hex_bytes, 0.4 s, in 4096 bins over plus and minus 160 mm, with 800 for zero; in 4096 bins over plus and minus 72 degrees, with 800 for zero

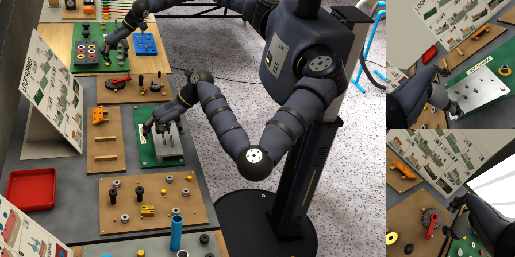R -247 778 1457, 0 100 0, -93 0 -36, 42, tips 15 18 124, 24 75 125, 6 75 125, -10 40 66, -21 39 60. L -31 809 1038, 0 100 0, 98 0 20, 96, tips 15 11 124, 23 -104 125, 6 -104 125, -10 -40 66, -21 -40 59. Base. Camera 890, 5 60 80, 100 -8 0

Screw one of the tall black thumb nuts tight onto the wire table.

80080080080080080091980080080080080080080080080080080080080080080048865A7E28008008004BA8007358087FE8D37FB8008E0800800800800800800800800800800
